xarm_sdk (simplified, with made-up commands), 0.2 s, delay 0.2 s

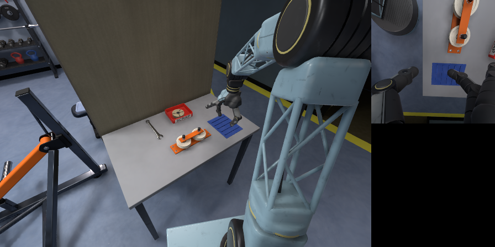R 636 -130 209, 0 0 -100, 90 43 0, 70, tips 0 -48 175, 30 125 157, 0 46 176, -30 124 157. Camera 21 190 789, 72 -11 -69, -15 -99 0
arm.set_servo_cartesian([636.4, -129.6, 209.3, 179.8, -0.1, 115.4])
arm.set_gripper_position(393)
arm.move_thumb(0.0, -47.9, 174.9)
arm.move_index(30.3, 124.5, 157.1)
arm.move_middle(0.0, 45.7, 176.3)
arm.move_ring(-30.3, 124.5, 156.8)

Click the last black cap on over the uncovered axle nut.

arm.set_servo_cartesian([631.9, -139.0, 216.2, 180.3, -0.1, 115.3])
arm.set_gripper_position(390)
arm.move_thumb(0.0, -47.2, 174.0)
arm.move_index(30.3, 124.7, 157.5)
arm.move_middle(0.0, 45.6, 176.4)
arm.move_ring(-30.3, 124.6, 156.8)
